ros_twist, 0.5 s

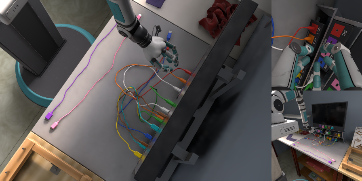R 682 153 140, 80 4 -61, 52 -56 65, 34, tips 0 -25 147, 24 -8 147, 15 20 147, -14 20 147, -24 -8 146. Base. Camera 748 -244 1274, -11 19 -98, 85 53 1

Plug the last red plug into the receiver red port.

twist: {linear: {x: -0.063, y: 0.032, z: -0.013}, angular: {x: -0.03, y: 0.17, z: 0.68}}
gripper: {position: 0.036}
thumb: {thumb_x: 0.000, thumb_y: 0.000, thumb_z: 0.000}
index: {index_x: 0.000, index_y: 0.000, index_z: 0.000}
middle: {middle_x: 0.002, middle_y: 0.002, middle_z: -0.001}
ring: {ring_x: 0.000, ring_y: 0.000, ring_z: 0.000}
little: {little_x: -0.002, little_y: 0.000, little_z: 0.002}
cmd_vel: {linear: {x: 0.000, y: 0.000}, angular: {z: 0.000}}
